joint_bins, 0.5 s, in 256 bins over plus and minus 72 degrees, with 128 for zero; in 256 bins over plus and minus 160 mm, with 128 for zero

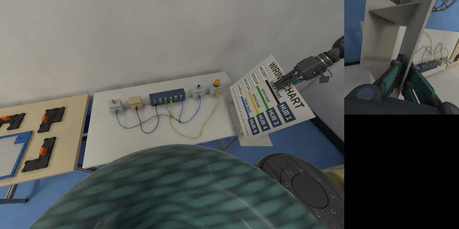R joints 84 109 99 109 -60 -85 14, 444 -678 335, 13 48 -87, 23 84 50, 3. Torso joints 822. Base. Head -14 57. Camera 118 -51 799, 53 -11 -84, -24 -97 -2

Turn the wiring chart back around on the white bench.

130 125 131 134 130 115 118 0 128 128 128 128 128 128
